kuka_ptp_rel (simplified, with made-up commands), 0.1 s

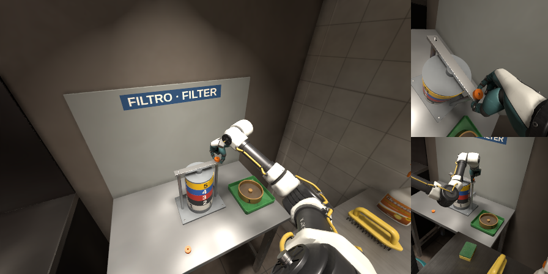R joints 18 57 98 58 -76 1, 490 -488 296, -1 0 -100, 99 11 -1, 20, tips 15 23 125, 15 71 126, 6 44 74, -10 40 66, -21 39 60. Torso joints 444. Base. Camera 60 -64 790, 66 -54 -52, -63 -78 0

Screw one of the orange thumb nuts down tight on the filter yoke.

PTP_REL {A1 4.05, A2 -1.33, A3 -4.80, A4 4.62, A5 -4.32, A6 -11.90}
